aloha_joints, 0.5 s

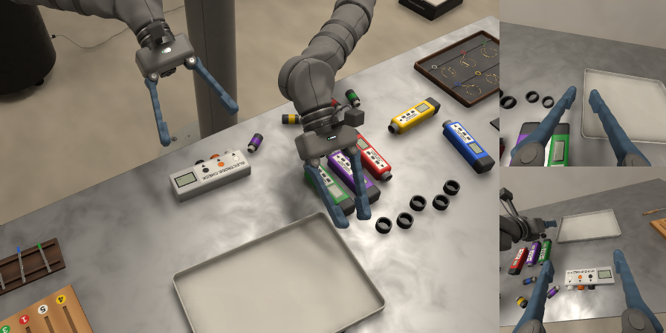R joints 71 38 -86 109 41 -60 -98, 651 -44 952, 74 38 -55, 43 -90 -4, 124. L joints 56 16 -56 62 22 -70 -94, 833 208 881, 80 23 -56, 30 -95 3, 28. Camera 1248 -18 1566, -62 7 -78, 11 99 0
[0.974, 0.288, -0.982, 1.080, 0.386, -1.225, -1.647, 0.23, 1.231, 0.667, -1.507, 1.910, 0.708, -1.043, -1.712, 1.00]

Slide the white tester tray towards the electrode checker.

[1.055, 0.179, -0.967, 0.873, 0.479, -1.251, -1.723, 0.23, 1.321, 0.590, -1.557, 1.811, 0.912, -1.075, -1.827, 1.00]
